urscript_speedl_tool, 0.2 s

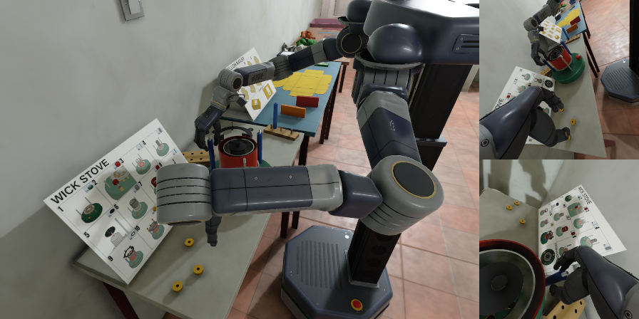R -128 530 815, -1 100 -2, -80 -2 -60, 29, tips 14 25 124, 24 68 125, 6 68 125, -10 42 59, -22 41 54. L -71 436 356, 0 100 0, 6 0 -100, 39, tips 15 -20 124, 23 -73 126, 6 -74 126, -10 -40 65, -21 -39 60. Base. Camera 700, -3 59 80, 100 4 0

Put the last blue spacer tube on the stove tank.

speedl(in_tool([-0.001, -0.002, -0.001, 0.00, 0.00, 0.00]), a=5) # right
rq_move(176) # right
set_thumb([0.000, 0.000, 0.000]) # right
set_index([0.000, 0.000, 0.000]) # right
set_middle([0.000, 0.000, 0.000]) # right
set_ring([0.000, -0.001, 0.011]) # right
set_little([0.000, -0.004, 0.006]) # right
speedl(in_tool([0.000, 0.000, 0.000, 0.00, 0.00, 0.00]), a=5) # left
rq_move(151) # left
set_thumb([0.000, 0.000, 0.000]) # left
set_index([0.000, 0.000, 0.000]) # left
set_middle([0.000, 0.000, 0.000]) # left
set_ring([0.000, 0.000, 0.000]) # left
set_little([0.000, 0.000, 0.000]) # left
set_base([0.000, 0.000, 0.00])
